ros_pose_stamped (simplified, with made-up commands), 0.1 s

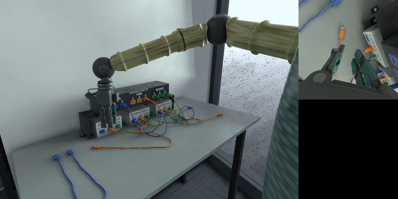R 781 125 107, 0 0 -100, 78 -63 0, 32. Camera 79 353 430, 81 -50 -30, -53 -85 -2
pose: {position: {x: 0.7814, y: 0.1249, z: 0.1069}, orientation: {x: -0.903, y: -0.429, z: -0.001, w: 0.000}}
gripper: {position: 0.0320}

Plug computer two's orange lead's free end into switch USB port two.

pose: {position: {x: 0.7734, y: 0.1537, z: 0.0679}, orientation: {x: -0.885, y: -0.466, z: -0.007, w: 0.004}}
